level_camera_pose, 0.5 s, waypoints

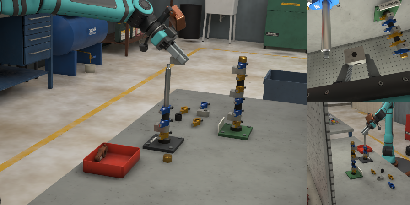R 117 316 1728, 72 64 -25, 32 0 95, 32. Camera 615, 1 26 96, 100 -5 0
R529579682572564475532500595032

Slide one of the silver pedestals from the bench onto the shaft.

R519575671573564476531500595022
